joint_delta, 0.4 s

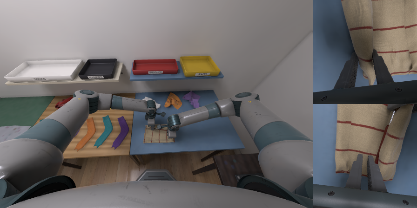R joints 65 27 -115 111 45 -67 9, 455 -97 23, 14 3 -99, 99 0 14, 12. L joints 65 17 -107 90 67 -66 -10, 514 28 17, -4 -3 -100, -100 1 4, 32. Torso joints 869. Base. Head 0 52. Camera 132 -1 807, 62 0 -79, 0 -100 0

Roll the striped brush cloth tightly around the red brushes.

R492497499488495507497500 L500500500500500500500498 B500500500 E500500
